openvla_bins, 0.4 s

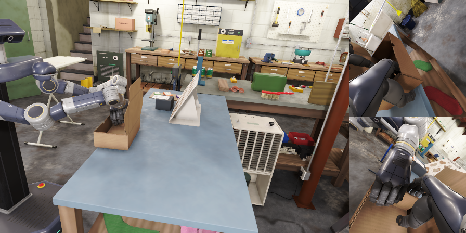R -266 -2 1235, 2 78 62, 26 -60 75, 63, tips 15 7 124, 21 86 125, 4 84 124, -13 87 121, -28 89 109. L -327 30 1291, 12 94 33, 12 -34 93, 27, tips 14 -27 124, 21 -70 126, 4 -68 125, -12 -67 121, -28 -69 109. Base. Camera 575, 7 -92 -38

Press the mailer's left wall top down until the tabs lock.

128 128 128 128 128 128 159 128 128 128 128 128 128 127 129 129 128 128 128 128 128 128 128 128 128 128 128 128 72 128 128 128 128 128 128 128 128 128 128 128 128 128 128 128 128 128 128
